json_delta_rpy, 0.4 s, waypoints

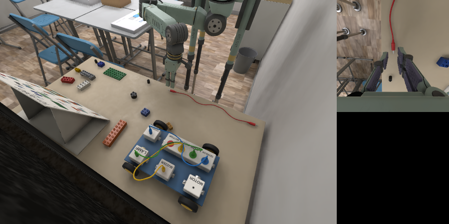R 563 -102 828, 0 -7 -100, 100 0 0, 24. Camera 1122 130 1357, -56 -25 -79, -41 91 0

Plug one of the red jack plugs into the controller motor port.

{"arm": {"position": {"x": 1.2, "y": 20.6, "z": -50.5}, "rotation": {"roll": -0.4, "pitch": 0.1, "yaw": 1.3}}}
